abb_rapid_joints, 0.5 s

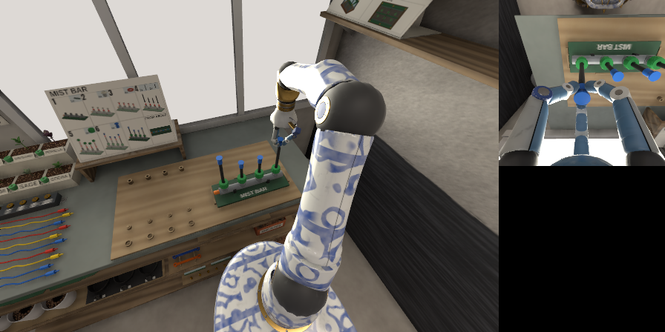R joints 41 27 27 87 -13 71 -72, 508 -178 1008, -2 0 -100, 50 87 -1, 12, tips 0 -13 146, 12 7 146, -14 7 146. Torso joints 493. Base. Camera 14 125 1515, 62 -22 -75, -34 -94 0
MoveAbsJ [41.2,26.8,27.4,86.8,-12.9,70.9,-71.7], vmax, fine, tool0;
g_MoveTo 12.3;
Set_thumb [0.0,-13.3,146.1];
Set_index [11.9,7.0,146.2];
Set_middle [-13.6,7.1,146.2];
Set_torso [492.9];
Set_base [0.0,0.0,0.0];

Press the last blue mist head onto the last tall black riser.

MoveAbsJ [41.1,27.4,27.2,88.1,-13.3,69.0,-71.4], vmax, fine, tool0;
g_MoveTo 0.3;
Set_thumb [0.0,-5.9,142.5];
Set_index [2.1,1.0,140.4];
Set_middle [-3.2,1.1,140.6];
